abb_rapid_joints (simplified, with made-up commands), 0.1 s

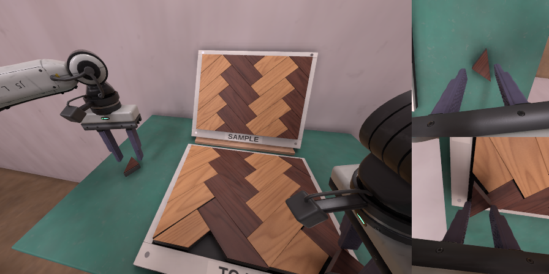R joints 135 41 -107 140 -57 96 2, 246 -226 76, -1 -35 -94, 100 -4 1, 36. L joints 111 59 -98 105 -77 97 -121, 436 297 58, 0 0 -100, -22 97 0, 53. Torso joints 373. Base. Camera 156 12 374, 79 11 -60, 14 -99 0
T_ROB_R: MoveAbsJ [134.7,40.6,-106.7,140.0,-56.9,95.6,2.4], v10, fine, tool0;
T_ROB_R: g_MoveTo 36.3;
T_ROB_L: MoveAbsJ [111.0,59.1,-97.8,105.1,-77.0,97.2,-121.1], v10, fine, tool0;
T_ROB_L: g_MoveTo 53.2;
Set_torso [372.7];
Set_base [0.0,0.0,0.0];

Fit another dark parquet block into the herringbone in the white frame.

T_ROB_R: MoveAbsJ [134.9,38.7,-105.5,141.1,-54.6,93.7,5.3], v150, fine, tool0;
T_ROB_R: g_MoveTo 0.0;
